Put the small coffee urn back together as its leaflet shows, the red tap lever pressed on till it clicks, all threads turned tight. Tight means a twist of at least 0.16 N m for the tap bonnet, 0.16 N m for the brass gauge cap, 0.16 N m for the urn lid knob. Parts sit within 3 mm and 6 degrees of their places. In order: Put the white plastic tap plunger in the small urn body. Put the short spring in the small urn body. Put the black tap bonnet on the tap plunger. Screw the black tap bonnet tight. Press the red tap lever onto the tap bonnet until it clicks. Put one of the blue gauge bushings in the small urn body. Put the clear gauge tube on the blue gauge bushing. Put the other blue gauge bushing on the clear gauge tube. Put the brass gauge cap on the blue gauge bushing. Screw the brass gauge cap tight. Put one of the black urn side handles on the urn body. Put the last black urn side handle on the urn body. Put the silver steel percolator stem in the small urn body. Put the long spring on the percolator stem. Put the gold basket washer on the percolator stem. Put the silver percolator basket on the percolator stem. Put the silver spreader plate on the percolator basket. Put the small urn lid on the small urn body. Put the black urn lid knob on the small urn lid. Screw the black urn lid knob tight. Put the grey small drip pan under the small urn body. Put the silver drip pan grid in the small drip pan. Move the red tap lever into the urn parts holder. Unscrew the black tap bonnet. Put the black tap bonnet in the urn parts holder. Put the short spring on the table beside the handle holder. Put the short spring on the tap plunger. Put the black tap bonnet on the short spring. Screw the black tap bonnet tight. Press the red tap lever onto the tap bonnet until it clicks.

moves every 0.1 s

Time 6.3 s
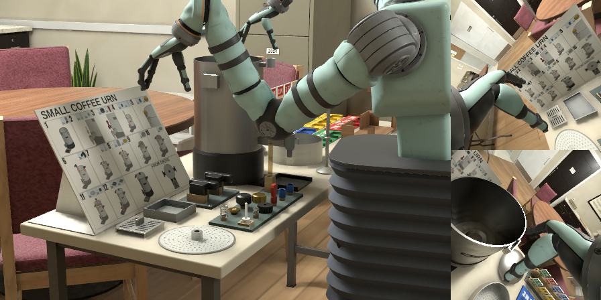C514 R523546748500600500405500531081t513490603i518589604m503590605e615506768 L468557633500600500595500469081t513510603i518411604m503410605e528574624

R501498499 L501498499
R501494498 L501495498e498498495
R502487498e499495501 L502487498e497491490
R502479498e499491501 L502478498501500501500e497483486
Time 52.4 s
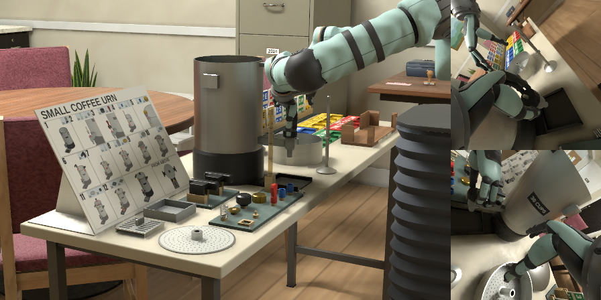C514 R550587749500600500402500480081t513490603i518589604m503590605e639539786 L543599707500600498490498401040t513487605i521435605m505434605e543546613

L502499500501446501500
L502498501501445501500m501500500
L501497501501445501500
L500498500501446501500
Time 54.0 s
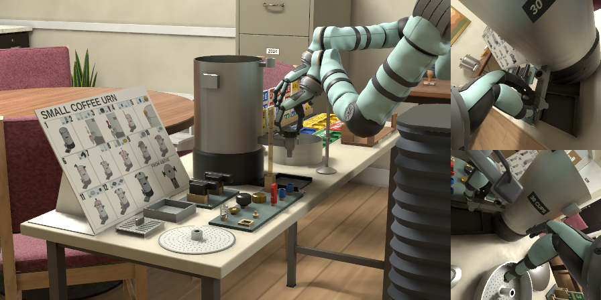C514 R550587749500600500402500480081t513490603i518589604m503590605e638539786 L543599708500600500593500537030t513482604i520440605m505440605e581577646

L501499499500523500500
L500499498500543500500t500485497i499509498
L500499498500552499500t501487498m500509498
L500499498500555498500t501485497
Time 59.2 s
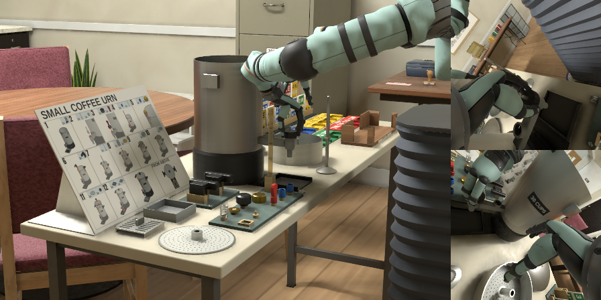C514 R550587749500600500402500480081t513490603i518589604m503590605e638539786 L543599707500600500418500442033t514484604i520438605m506437606e542542627

L501498499500476500500t499502500i500498500m500498500
L501499499499456501500t500503500i500497500m500496500
L501499499500448501500i500497500m500497500
L501498499501447500500t500502500
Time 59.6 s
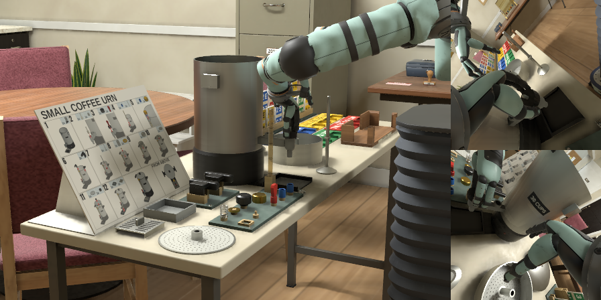C514 R550587749500600500402500480081t513490603i518589604m503590605e639539786 L543599707499600498470498404039t514486604i520435605m506434606e540539617

L502498499501448500500e501502484
L503498500501449500500t499501500
L501498501501447500500
L500498501501446501500m500501500
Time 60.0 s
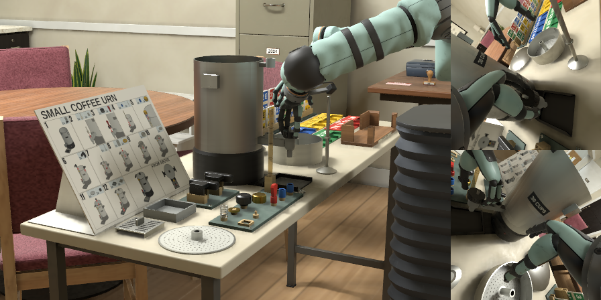C514 R550587749500600500402500480081t513490603i518589604m503590605e638540786 L543599707502600499548498412040t513487604i520434605m506434606e542544613

L500498500501446502500
L501498500500445502500
L501498500500445502500
L501498500500446502500t500498500i500502500m500503500
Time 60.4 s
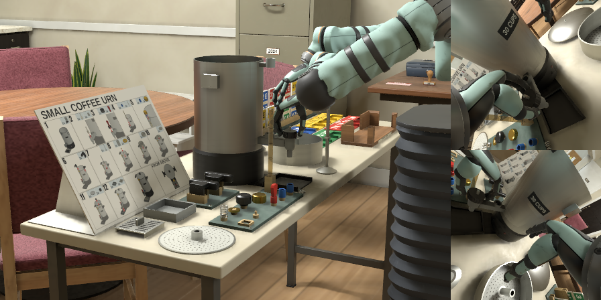C514 R550587749500600500402500480081t513490603i518589604m503590605e638539786 L543599707501600501597499476040t513487604i520434605m506435606e550557625

L501498500499446501500t500495500i500505500m500506500
L501499501499448501500
L502500501499466502500t500495500i500505500m500506500e551530536
L503501499499487502500t501500500i500505500m500501500e539520519
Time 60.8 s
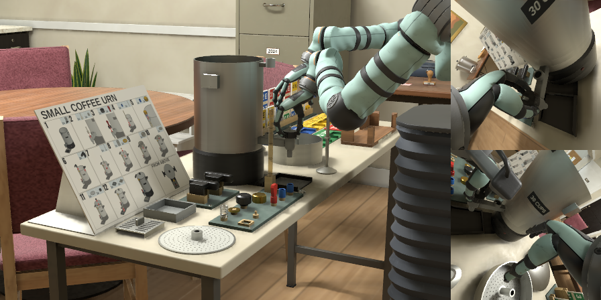C514 R550587749500600500402500480081t513490603i518589604m503590605e638539786 L543599708501600501593499536032t512484605i520439605m506438606e570572643

L502500497499496501500t501500500i501500500m500502499
L502500497t501494499i500503499m499505498
Lt501487498i499506499m499508498
Lt501483496i499509498m499509497
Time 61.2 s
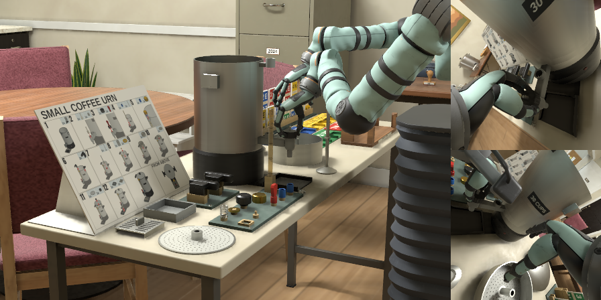C514 R550587749500600500402500480081t513490603i518589604m503590605e638539786 L543599707500600500593500538030t513483604i520440605m505440605e575575644

L501499499500503500500
L501498499500521500500t501484496i499509498m500509497e472490479
L501498499500542500500
L500499498500552500500m501510497
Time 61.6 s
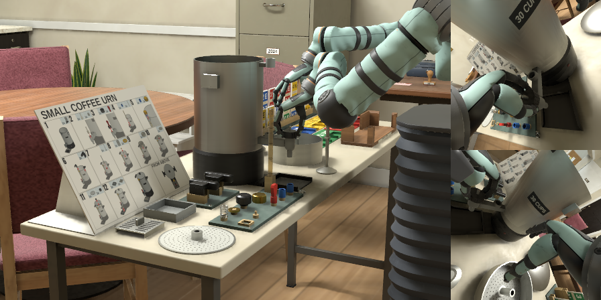C514 R550587749500600500402500480081t513490603i518589604m503590605e638539786 L543599707499600500600501496029t513482604i521440605m505440605e563570635

L500499498500555499500
L501499499500555499500
L501499499500555499500
L501499499500555499500
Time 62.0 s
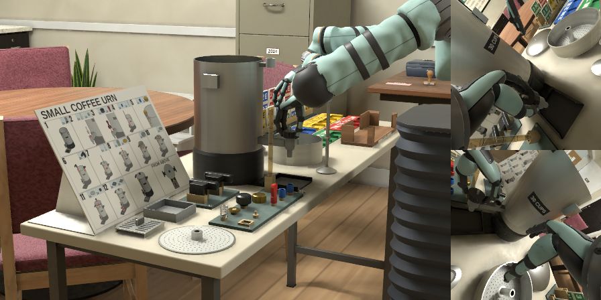C514 R550587749500600500402500480081t513490603i518589604m503590605e638539786 L543600707499600499564500423029t514482604i521440605m505440605e547554617

L502499499500555498500
L502499498500554498500
L501499498501553499500
L500499498500553499500
